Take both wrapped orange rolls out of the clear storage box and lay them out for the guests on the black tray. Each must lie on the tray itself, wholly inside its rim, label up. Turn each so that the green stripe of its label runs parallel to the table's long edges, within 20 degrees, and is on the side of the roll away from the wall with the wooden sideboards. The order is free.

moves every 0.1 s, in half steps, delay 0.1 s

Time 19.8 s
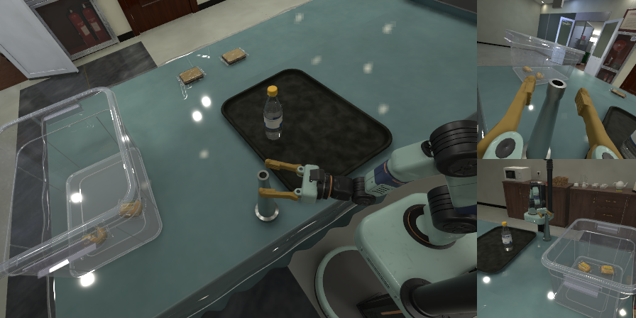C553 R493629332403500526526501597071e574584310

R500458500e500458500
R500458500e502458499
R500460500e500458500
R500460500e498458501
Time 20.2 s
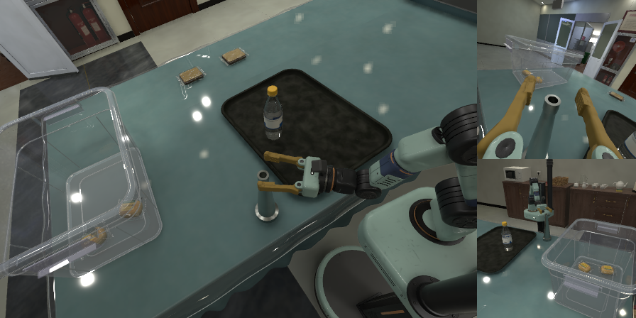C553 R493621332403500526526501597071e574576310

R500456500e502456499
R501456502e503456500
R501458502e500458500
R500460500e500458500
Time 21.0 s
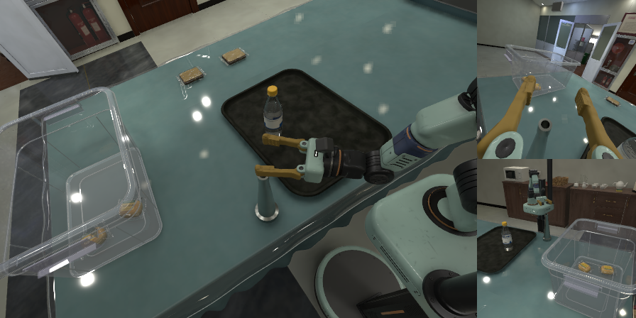C553 R493604332403500526526501597071e574559310

R503460500e500458500
R501458502e502458499
R500458500e500458500
R500460500e497458500
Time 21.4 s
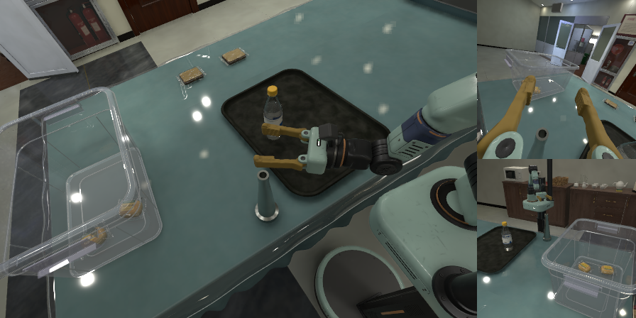C553 R494595332403500526526501597071e574550310

R500460500e497458500
R500460500e500458500
R500458500e502458499
R500458500e500458500
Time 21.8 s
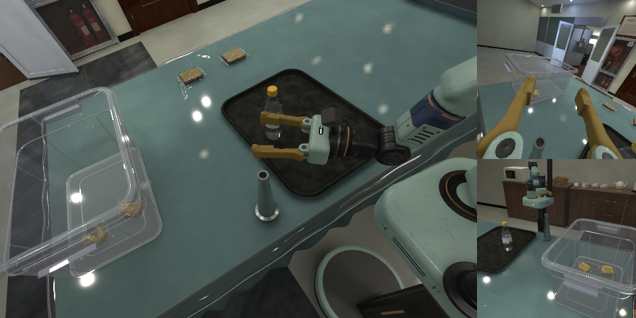C553 R493587332403500526526501597071e574542310

R501458502e500458500
R501460502e500458500
R502460499e502458499
R502460499e500458500
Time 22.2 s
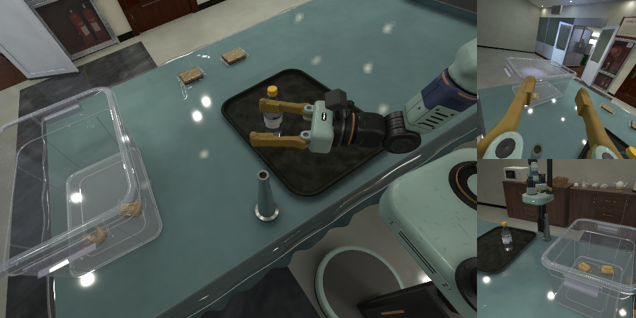C553 R493578332403500526526501597071e574533311

R500458500e500458500
R500462500e496460501
R500468500e491462502
R500476500e490468503
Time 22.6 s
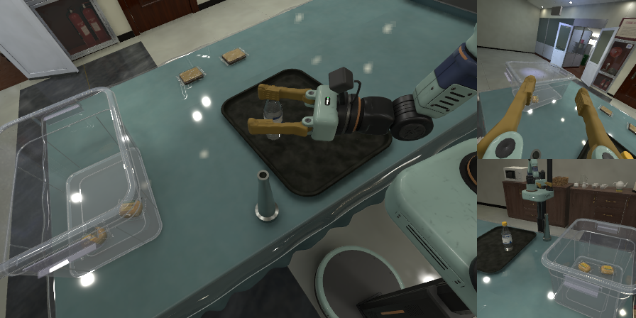C553 R493570332403500526526501597071e574525310

R501482502e494480502
Re500490500
hold
R500498500
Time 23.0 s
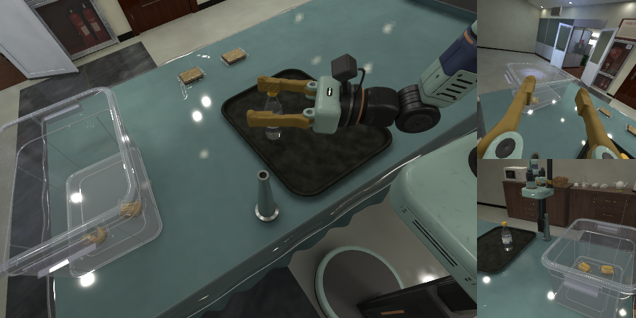C553 R494566332403500526526501597071e572520311

hold
hold
R500506500488500497489
R498514501473500498500
R498520501459502496500
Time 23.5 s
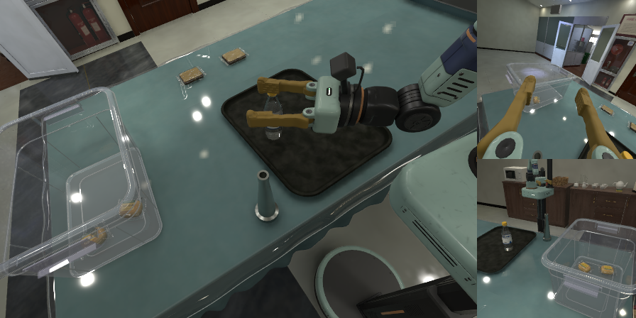C553 R493567332403502526526506596071e572520311

R497526502451504495500
R497530500448506495500
R497532500447508493500
R498532501445508492500
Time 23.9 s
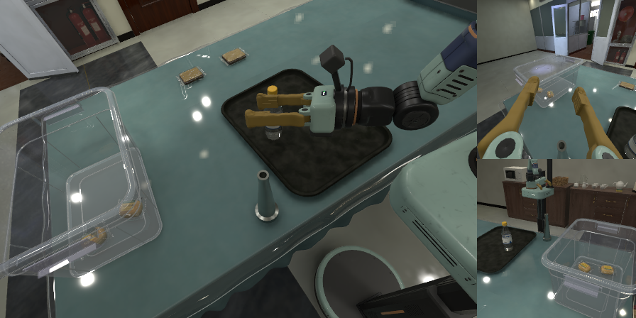C553 R493573332405514526530537588060e573520311

R498532501447510490500
R498534501449512489500
R498534501449514489500
R500536500449516489500
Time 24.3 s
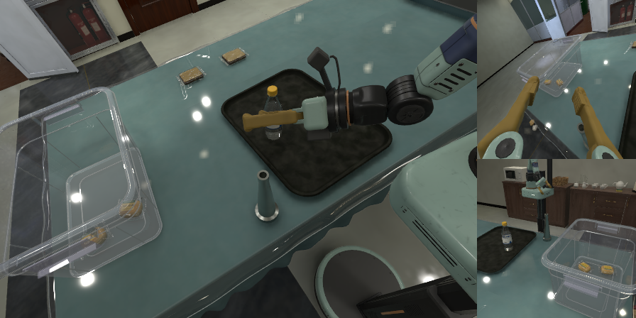C553 R492580332408530525539565565060e574519310

R500538500450518488500
R500540500452520484500
R500540503454522483500
R501542502454524480500
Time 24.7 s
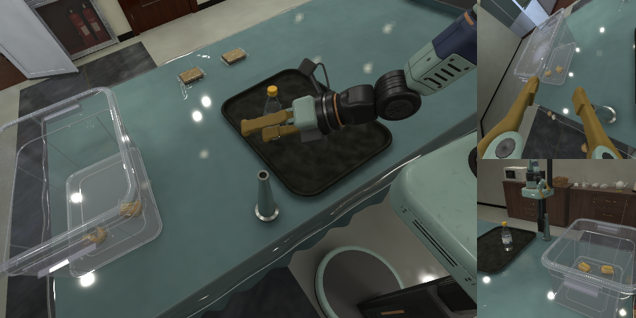C553 R492588332415547523552578533060e573520311

R501546502457524477500
R500548500461524472500
R501550502463524468500
R502554499466522463500
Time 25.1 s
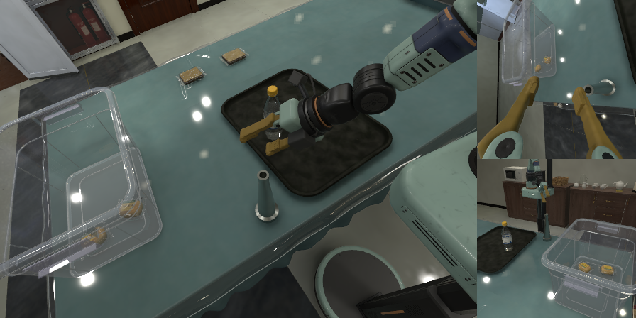C553 R491597333429567520568573499060e570522311

R503556500473518458500
R506554501479512453500
R508550501484508449500
R510546500485504448500
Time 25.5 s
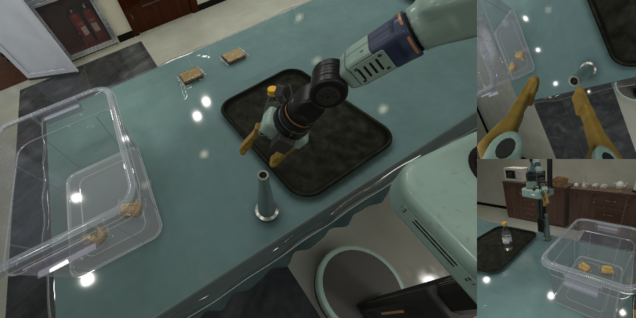C553 R492609332455588512586547479060e561528314

R510540500486502450500
R509534498489502456500
R507530499491502462500
R504528499492500471500
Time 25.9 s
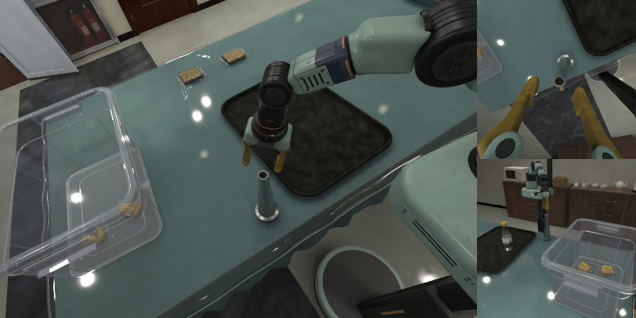C553 R494617332487599504596513474060e550542317

R504524499494500479500
R504514499497500490500
hold
R500500500
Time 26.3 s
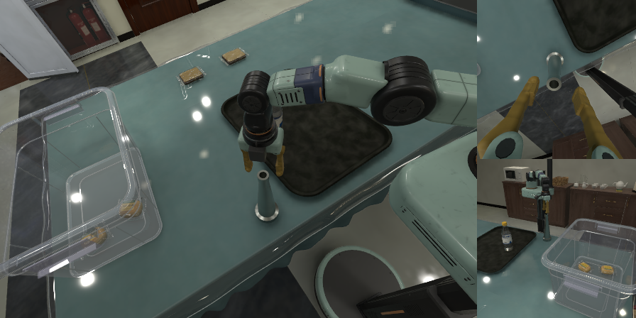C553 R495622332501600500597499474060e544559318

hold
hold
R496518498
R495538496501498502500
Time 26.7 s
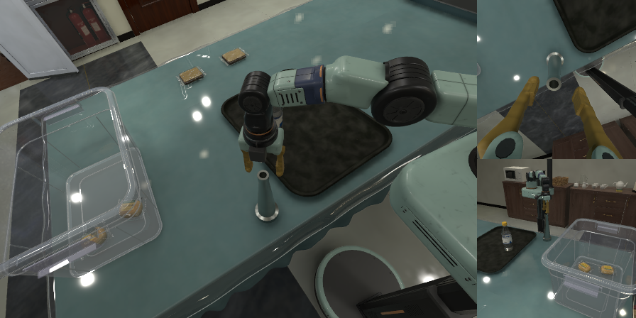C553 R495622332500600500597500474060e544559318

R495550496
R495548496
R496542498
R500532500
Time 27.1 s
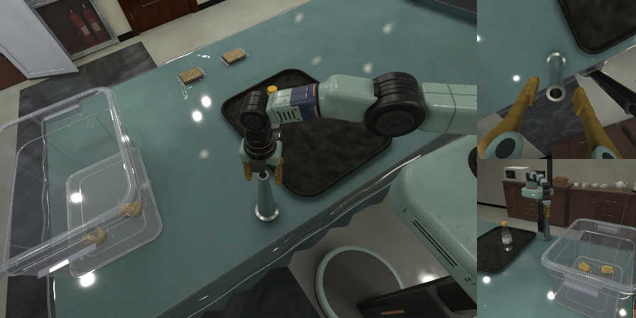C553 R494632331500600501597500475060e543565318

R501518502
hold
R500500500
hold
hold
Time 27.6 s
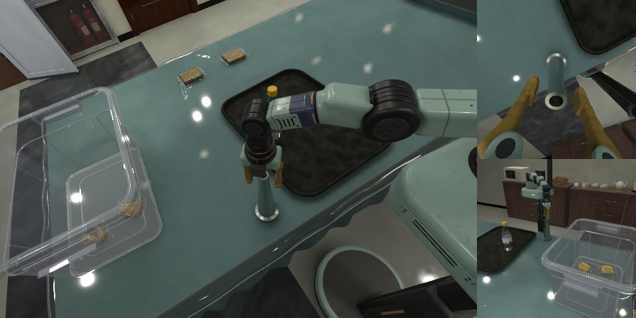C553 R494635331500600501597501475060e543568318

R500500500498500501460
R500500500498500501460
R500500500500500500460
hold
R500500500500500500476
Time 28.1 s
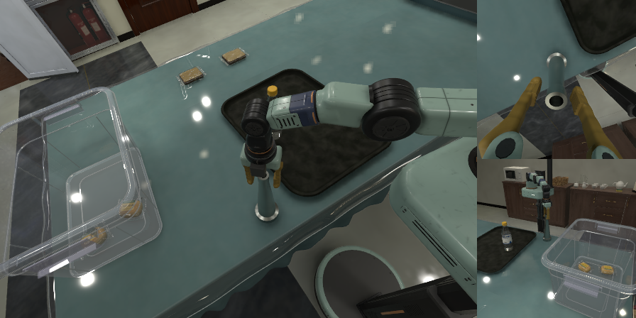C553 R493635331499600500597501475041e543568318

hold
hold
R501498502500500500491
hold
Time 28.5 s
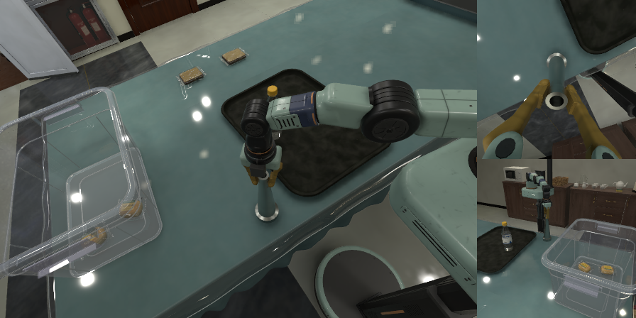C553 R493635331499600500597501475025e543568318

hold
R502490499
R503474498501500502500
R502454496501498504500
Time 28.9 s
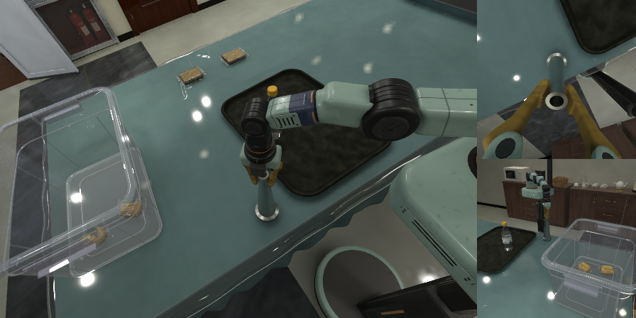C553 R493634331499600500597501475025e543567318

R502430496502498509500
R498416494504498515500
R495408491506498521500
R491408489506496524500
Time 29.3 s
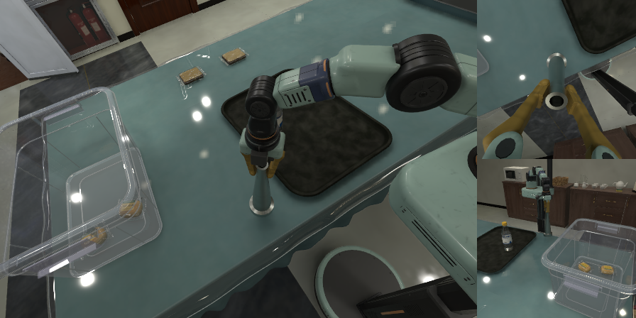C553 R493620330491600502597509476025e546551317

R486410488505496526500
R480414487505496529500
R476418488505496529500
R474424490506494528500
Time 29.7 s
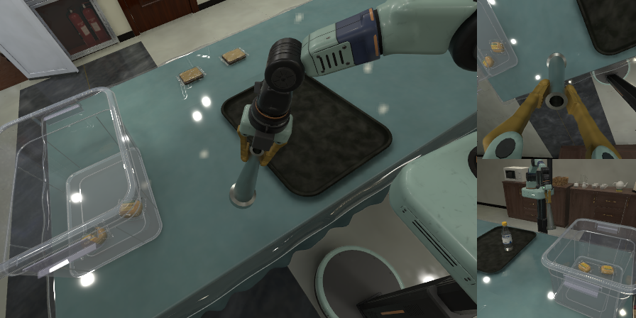C553 R489602327471596506593529480025e554535314

R471428489506494528500
R467432487505496529500
R465434487505496529500
R462438487505496529500
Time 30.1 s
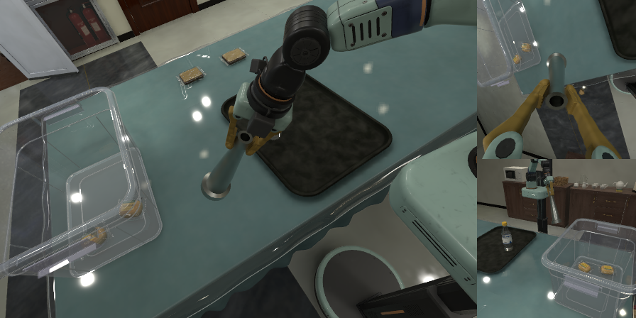C553 R483587325453588508586548484025e560528311

R459440486504494532500
R453446485504494532500
R448450485503494530500
R442458484505494529500
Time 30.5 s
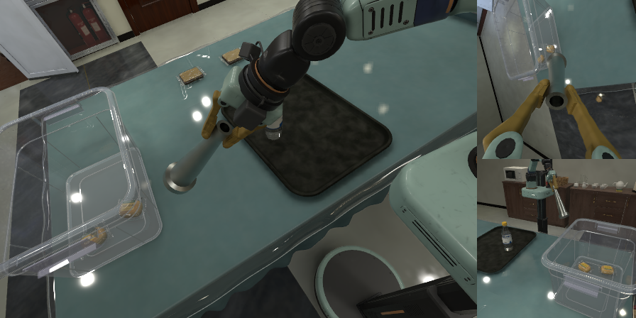C553 R474576322435575509575566489025e563526310

R439462484503494530500
R434472483503496530500
R427482483503496530500
R422496487503496530500
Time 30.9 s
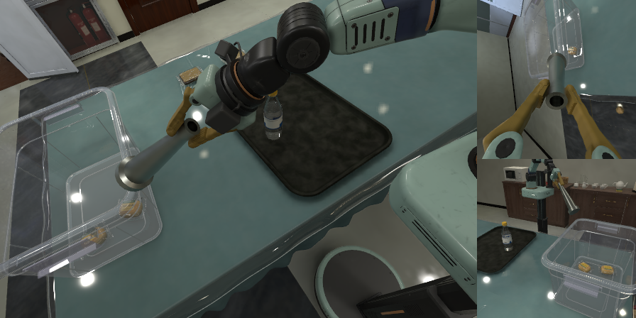C553 R460569319421560508560580493025e559529309

R423512492502496526500
R432526497502498522500
R446532499501498514500
R463532501500500510500
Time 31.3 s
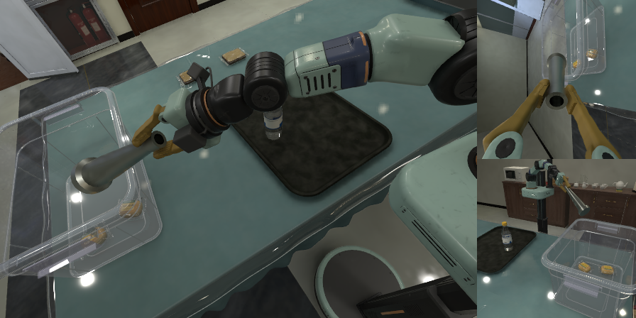C553 R445573317412547507546589496025e549541308

R477528503
R488520501501500504500
hold
R500500500
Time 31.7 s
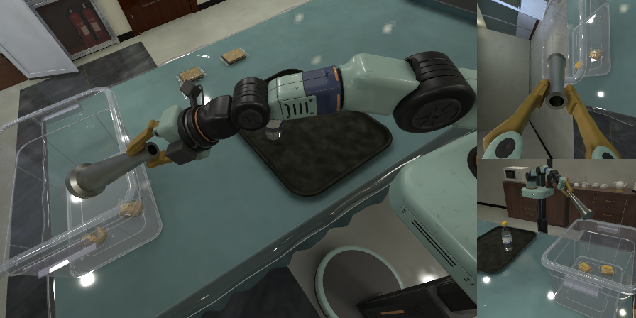C553 R440579317411544507544590496025e544552309

hold
hold
R501506502
R501514502500500500500
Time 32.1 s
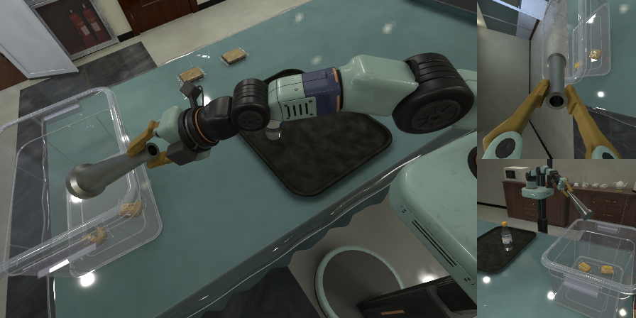C553 R440579317411544507544590496025e544552309

R501520502
R501520502500500497500
R503520500500500497500
R506518501500500497500
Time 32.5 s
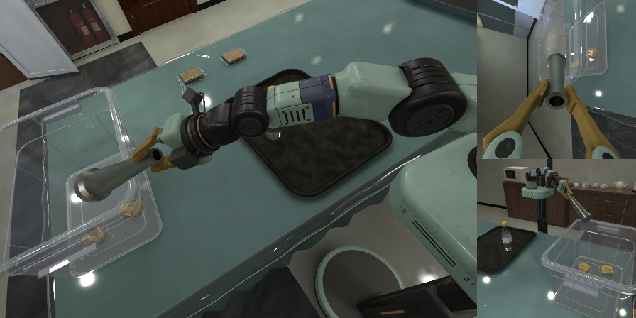C553 R440583318412547507547588496025e543554309

R510516500500500497500
R513512500499500496500
R517504499499500493500
R520494500499500493500
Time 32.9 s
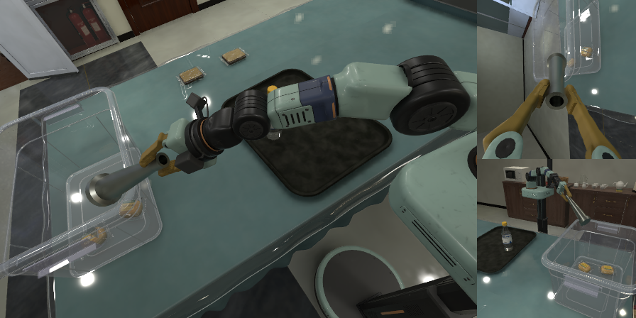C553 R442587317414551507551586496025e544553309

R521490501499500493500
R527492502499502488500
R531492504499502486500
R534492504499502486500
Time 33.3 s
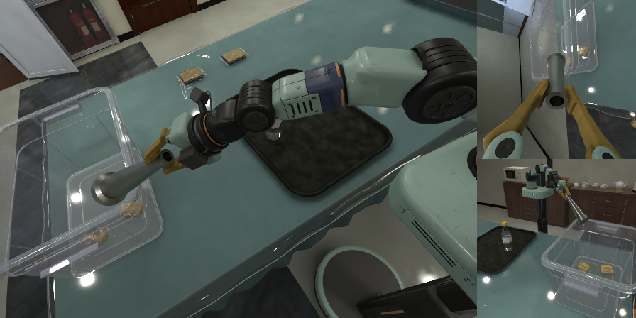C553 R445585318417555507554584495025e545548309

R531490504497500487500
R528492504499500488500
R522494503499502488500
R518494504500502490500
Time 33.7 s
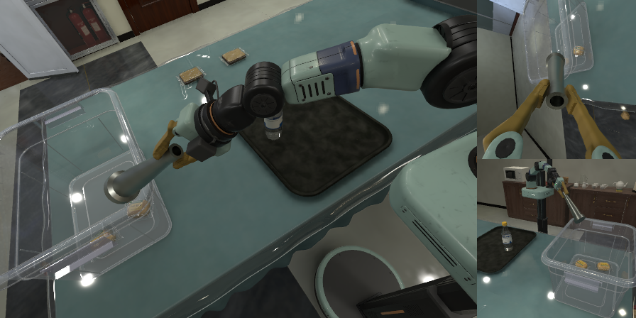C553 R451583319421560507560580494025e548543309

R512496503
hold
hold
hold
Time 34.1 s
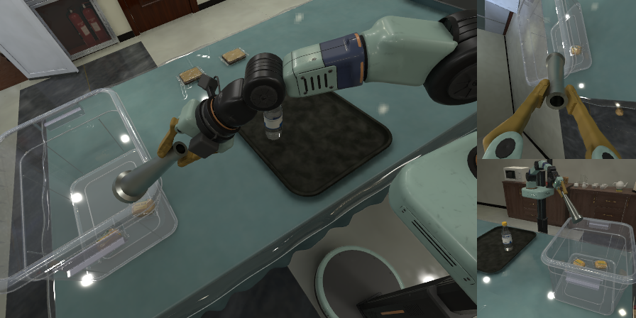C553 R453583319424564507564577494025e549542309

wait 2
R503494500
hold
R502494499
hold
R500496500
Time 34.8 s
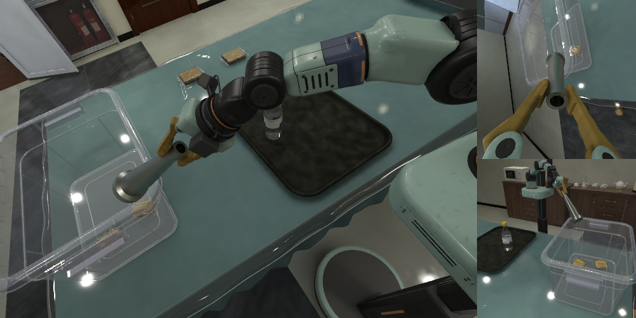C553 R453583319424564507564577494025e549541309

hold
R506494501500500500500
R513490500500500497500
R523486500499500493500
